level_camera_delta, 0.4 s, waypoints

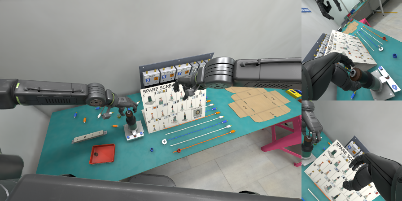R 131 370 324, 0 100 0, -44 0 90, 40, tips 12 13 105, 20 66 105, 5 65 105, -8 34 56, -18 33 50. L -113 494 306, 0 100 0, -90 0 -44, 45, tips 12 -11 105, 20 -68 106, 5 -68 105, -8 -34 55, -18 -33 50. Base. Head 4 52. Camera 702, 0 79 61, 100 0 0

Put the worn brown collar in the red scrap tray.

R500500500500500500499t500500500i500500500m500500500r500500500l500500500 L500502500500500500490t500495500i500505500m500505500r500500499l500500500 B500500500
